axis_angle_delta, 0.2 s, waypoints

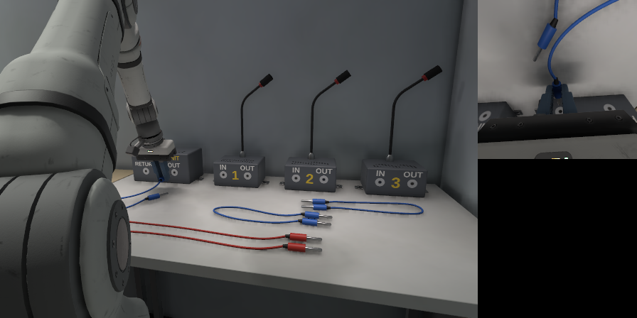R 742 117 47, 33 -8 -94, 23 97 -1, 14. Camera -120 -154 288, 98 4 -22, 3 -100 -3

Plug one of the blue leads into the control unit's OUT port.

position: 0.8 -0.1 0.0; rotation: 0.00 0.02 -1.00 0.5; gripper: 0.0
